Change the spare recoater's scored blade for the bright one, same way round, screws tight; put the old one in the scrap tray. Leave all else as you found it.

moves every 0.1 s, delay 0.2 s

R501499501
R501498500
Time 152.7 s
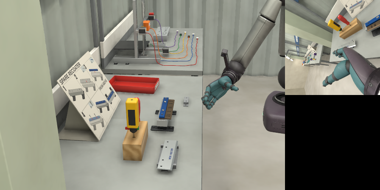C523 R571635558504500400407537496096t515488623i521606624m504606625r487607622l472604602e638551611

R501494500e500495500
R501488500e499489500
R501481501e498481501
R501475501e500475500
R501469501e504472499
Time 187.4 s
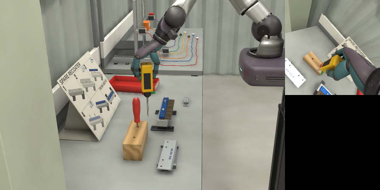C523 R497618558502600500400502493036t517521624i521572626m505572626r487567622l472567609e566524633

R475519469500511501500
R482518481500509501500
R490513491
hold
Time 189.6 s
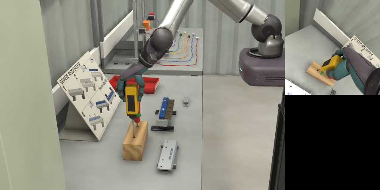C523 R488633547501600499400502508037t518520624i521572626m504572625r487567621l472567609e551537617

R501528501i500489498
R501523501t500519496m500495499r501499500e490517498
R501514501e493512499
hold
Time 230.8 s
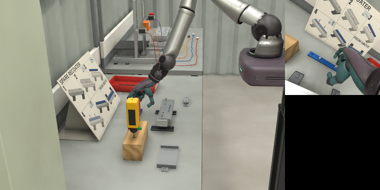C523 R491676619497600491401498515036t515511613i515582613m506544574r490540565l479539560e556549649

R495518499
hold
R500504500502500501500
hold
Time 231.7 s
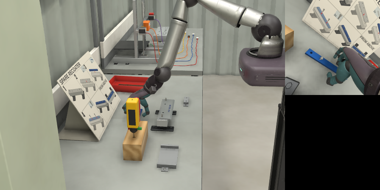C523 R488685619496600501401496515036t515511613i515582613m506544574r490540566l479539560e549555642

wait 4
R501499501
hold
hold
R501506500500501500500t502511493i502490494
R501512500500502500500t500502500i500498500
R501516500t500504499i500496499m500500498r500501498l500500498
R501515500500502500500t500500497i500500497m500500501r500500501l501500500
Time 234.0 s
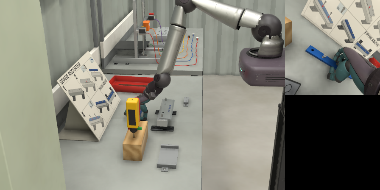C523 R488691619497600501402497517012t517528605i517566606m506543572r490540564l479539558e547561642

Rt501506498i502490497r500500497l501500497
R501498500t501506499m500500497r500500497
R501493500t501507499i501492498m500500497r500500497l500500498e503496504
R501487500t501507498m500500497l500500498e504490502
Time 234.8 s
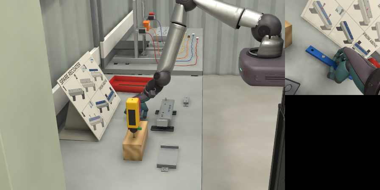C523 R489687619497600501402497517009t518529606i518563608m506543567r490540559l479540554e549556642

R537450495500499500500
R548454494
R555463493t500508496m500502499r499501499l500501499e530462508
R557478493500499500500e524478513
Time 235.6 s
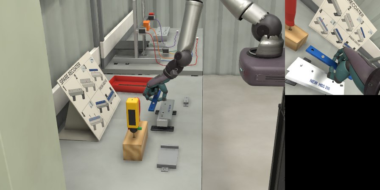C523 R514666615496600501401496516010t518529607i518563608m506545563r490542556l478542551e562536646

Re497508505
hold
hold
hold
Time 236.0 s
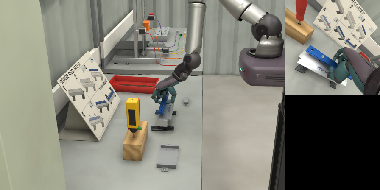C523 R520669614496600500401496515010t518529607i518563608m506545563r490542556l478542551e562539648

R501500501
hold
hold
R501499500
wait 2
R501500500500499500500
R501501501499498501500
R501502502498498501500
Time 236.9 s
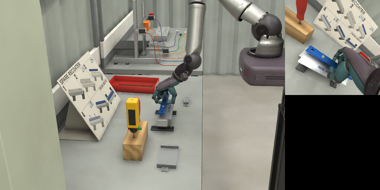C523 R520670614496600500401496515010t518529607i518563608m506545563r490542556l478542551e562539648

R501503502498498501500
R501504501
R501504500
R501503500
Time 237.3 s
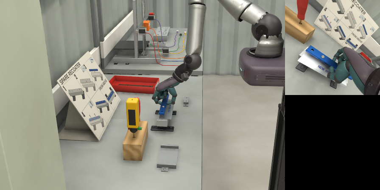C523 R520671615496600498401496513010t518529607i518563608m506545563r490542556l478542551e562541651

R501502500
hold
hold
hold
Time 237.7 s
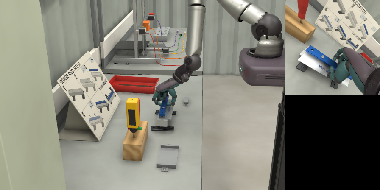C523 R520672615495600498401496512010t518529607i518563608m506545563r490542556l478542551e562542652

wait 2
R501501500499499500500
R501504500
R501506500
R501507500t499508496r500501499
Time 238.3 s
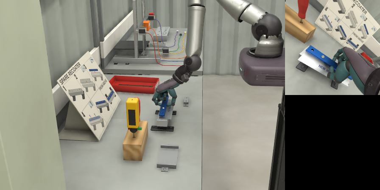C523 R520673615496600497401496512010t518529607i518563608m506545563r490542556l478542551e562543652

R501505500
hold
hold
hold
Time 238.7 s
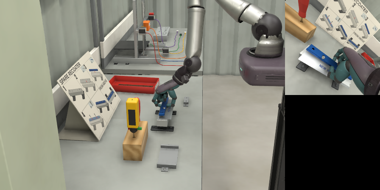C523 R520674615495600497401496512009t517530605i518564608m506545563r490543556l478542551e561544653

Rt499504499i501492497
Rt500501499i501497499
Rt500499500i500501500
Rt500496500i500503500
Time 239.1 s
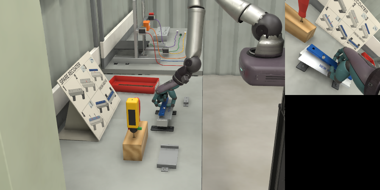C523 R520674615495600497401496512009t517530605i518564608m506545563r490543556l478542551e561544653

Rt499494501i499504500
Rt496482506i497517503m500499505r500500503l501498503
Rt498484513i497523515m500498507r500499504l500499503
Rt499476518i498527517m500498507r500498507l501498505
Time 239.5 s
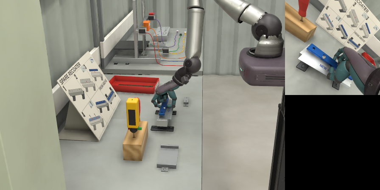C523 R520674615495600497401496512020t516523607i517571609m506545564r490543556l478542552e561545653

Rt498471514m500500506r500499504l500499503
Rt499470510i501506503m500500505r500500504
Rt500466503r500500502l500500502
Rt500465499r500500502
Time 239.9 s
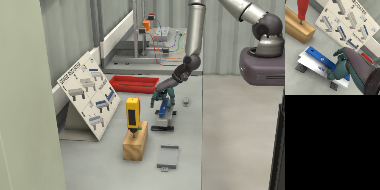C523 R518670615495600497401496512035t516521625i515597626m506543573r490541563l478540556e562541651

Rt500462495r500500502
Rt500459494l500500501
Rt500456492r500499501l500500501
Rt500455491r500499501
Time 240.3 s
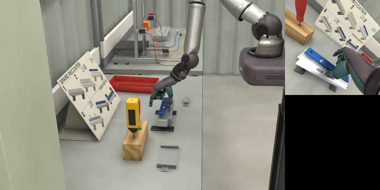C523 R518670615496600497401497512041t516514625i515597625m506543574r490541565l478540558e563540650

Rt500462490
Rt499505502
Rt499519506l501499501
Rt499520506
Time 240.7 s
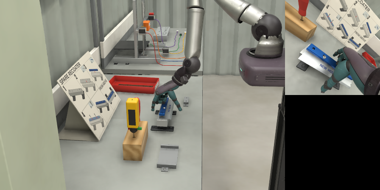C523 R520675615496600497401497512076t516479620i515597625m506543574r490540566l478540559e561545653

Rt500512503
Rt500504501
Rt499500500
Rt500501500
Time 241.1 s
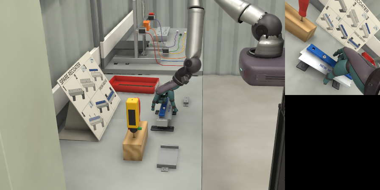C523 R520674615496600497401496512060t515495625i515597625m506543574r490540566l479539560e561545653

hold
hold
Rt500501500
R501499500
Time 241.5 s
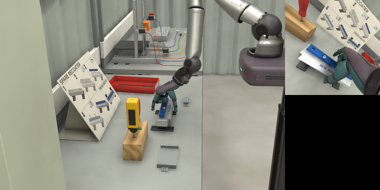C523 R520674615496600497401496512060t515496625i515597625m506543574r490540566l479539560e561545653

R501497500
R501492500
R501486500
R501481498500500502500
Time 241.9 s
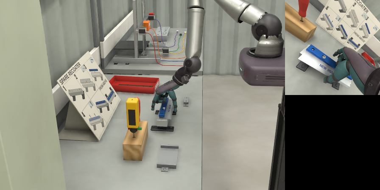C523 R520673615495600497401496512059t515496624i515597625m506543574r490540566l479539560e561544653

R501478494499500504500
R501478482499501507500
R500480470498503511500e493503493
R500484454498505514500e479518486
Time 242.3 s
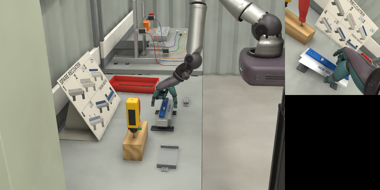C523 R520667613492600497401492512059t515496624i515597625m506543574r490540566l479539560e564539651

R500488442498506516500e466531477
R499491433498507517500
R500494429498507517500
R500496428498508517500
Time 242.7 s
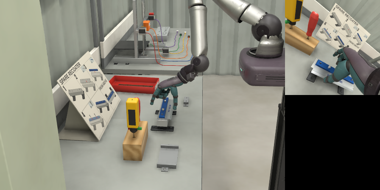C523 R518663596476597496404477518059t515496624i515597625m506543574r490540566l479539560e555546645

R500498428498508517500e459554436
R500500428498508517500e465554432
R500502428498508516500e473553429
R499503433499508514500e482548429
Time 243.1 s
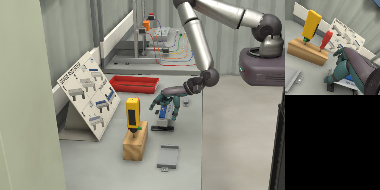C523 R517662570456590496413459528059t515496624i515597625m506543574r490540566l479539560e541562626

R499504439499507513500e489541436
R499503452499506510500
R499503464499504508500
R499502479500503505500
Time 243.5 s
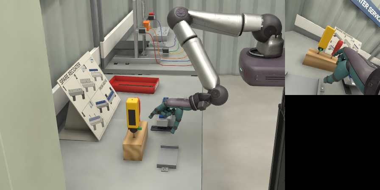C523 R515663552444583499422448534059t515496624i515597625m506543574r490540566l479539560e536576605

hold
R500500496
hold
hold
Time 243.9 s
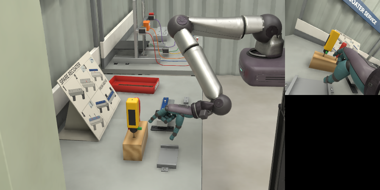C523 R515663548442581501424446536059t515496624i515597625m506543574r490540566l479539560e536580599

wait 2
Ri500501500m500500501
Rt500498500i502503500m500501512r500499505l500500501
Rt500495499i504506499m499511532r499502526l501498514
Rt500493499i505507499m498540547r496528551l499510538
Rt500493499i504505499m498559537r497559549l495542546
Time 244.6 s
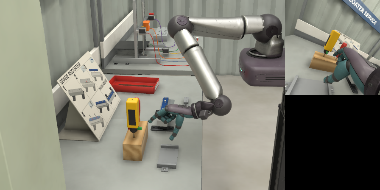C523 R514663547442581501424446536061t515495624i516599625m506543581r490539569l479539561e536580599

Rm499551517r499558528l491561529
Rr500541505l494552506
Rm500510500r501518498l498528494
Rm500503500l500511495
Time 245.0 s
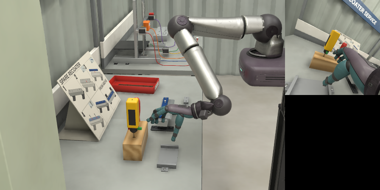C523 R514663547442581501424446536096t515488623i521605624m504603625r488599623l472593607e536580599

Rr500503499l500505497
hold
hold
hold
hold
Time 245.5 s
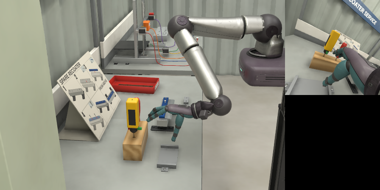C523 R514663547442581501424446536096t515488623i521605624m504606625r488607621l472602604e536580599

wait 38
R498501493500502502500t500509501i500492501m500494500r500495500l500496502
R494503487500503504500
R490505485t500507501m500494500r500495500
R488506489500503502500t500503501m500499500r500495500
R487506495t500500501m500497500
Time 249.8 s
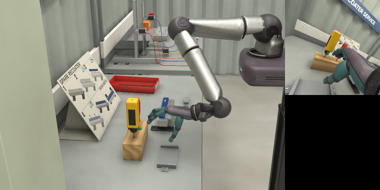C523 R512664544439580502427443537087t515496624i521597625m504600625r488601621l473596607e536582595

R487506499
R488505501
R489505502t500500499
R489505502
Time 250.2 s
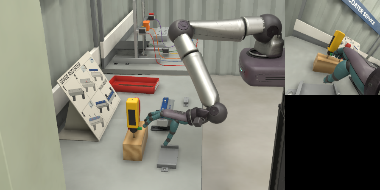C523 R508666543439579503427443539086t515496625i521597625m504598625r488598621l473596607e537583594

R490505503
hold
R498500502
R505497501
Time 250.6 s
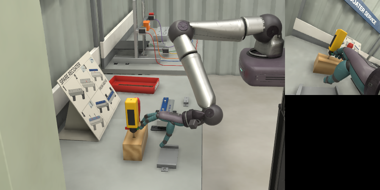C523 R505668543439579503428443539085t515496624i521595626m504597625r488598621l473596607e537584594

R510493500
R516486501499497497500i501503499
R520477502499494495500i500501500e499478515
R521463504500492491500e500464526
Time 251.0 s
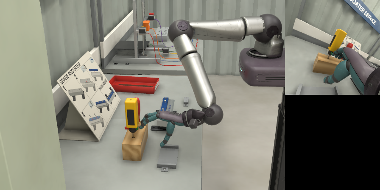C523 R507666543440580503427443538086t515496624i521597625m504597625r488598621l473596607e537582595

R520451505501491487500e504452533
R516440505501491485500i500499500e508440543
R511434504502491483500e514435548
R502432502502492482500e520436548
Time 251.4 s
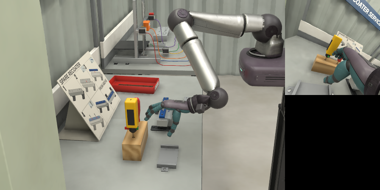C523 R514651544452588497416455530086t515496624i521597625m504597625r488598621l473596607e537569604

R493433501503492481500e524443547
R482441499503493481500
R473450499502493482500
R463463499502494483500
